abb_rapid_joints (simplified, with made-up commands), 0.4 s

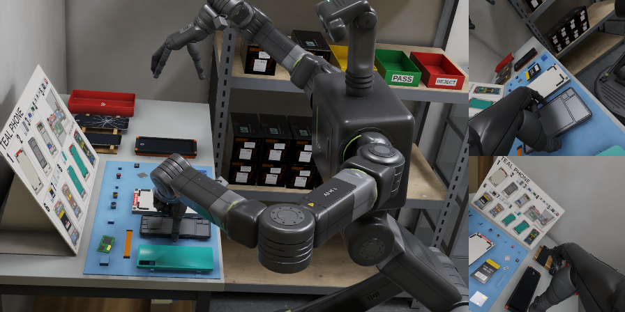R joints 120 57 -73 118 -96 97 -120, 451 -224 253, 0 0 -100, 100 0 0, 96, tips 15 -12 123, 21 106 124, 4 106 125, -13 107 122, -28 104 102. L joints 97 47 -94 103 114 -57 -46, 456 109 16, 0 0 -100, 5 100 0, 50, tips 15 -2 125, 15 -91 125, 6 -44 74, -9 -40 66, -21 -39 60. Torso joints 194. Base. Camera 548 1324 886, -15 -86 -48, -99 11 11
T_ROB_R: MoveAbsJ [119.9,57.1,-73.4,118.2,-95.7,97.0,-120.5], v10, fine, tool0;
T_ROB_R: g_MoveTo 96.0;
T_ROB_R: Set_thumb [14.9,-12.0,123.1];
T_ROB_R: Set_index [21.1,105.6,124.2];
T_ROB_R: Set_middle [3.9,106.3,125.3];
T_ROB_R: Set_ring [-12.6,106.7,121.6];
T_ROB_R: Set_little [-28.2,104.4,102.2];
T_ROB_L: MoveAbsJ [97.2,47.4,-94.0,102.9,113.7,-57.2,-45.8], v10, fine, tool0;
T_ROB_L: g_MoveTo 50.2;
T_ROB_L: Set_thumb [15.0,-2.4,124.6];
T_ROB_L: Set_index [14.8,-91.4,125.4];
T_ROB_L: Set_middle [6.1,-43.9,74.2];
T_ROB_L: Set_ring [-9.5,-40.4,66.2];
T_ROB_L: Set_little [-21.4,-39.3,59.9];
Set_torso [193.9];
Set_base [0.0,0.0,0.0];

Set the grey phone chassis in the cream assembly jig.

T_ROB_L: g_MoveTo 46.1;
T_ROB_L: Set_thumb [14.9,-8.2,124.5];
T_ROB_L: Set_index [14.8,-94.4,125.5];
T_ROB_L: Set_middle [6.1,-43.8,74.2];
T_ROB_L: Set_ring [-9.5,-40.4,66.3];
T_ROB_L: Set_little [-21.3,-39.3,60.0];
Set_base [-0.1,0.0,0.0];
